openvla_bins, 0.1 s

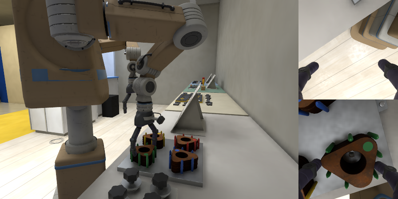R -17 184 650, 0 98 17, -68 13 -72, 89, tips 0 -53 146, 0 52 147. L -87 56 963, 0 99 17, -75 11 -66, 102, tips 0 60 146, 0 -59 147. Base. Camera 352, 0 -99 -17

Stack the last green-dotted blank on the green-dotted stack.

128 128 128 128 128 128 195 128 126 128 128 130 128 128 128 128 128 128 128 206 128 128 128 128 128 128 128 128 128
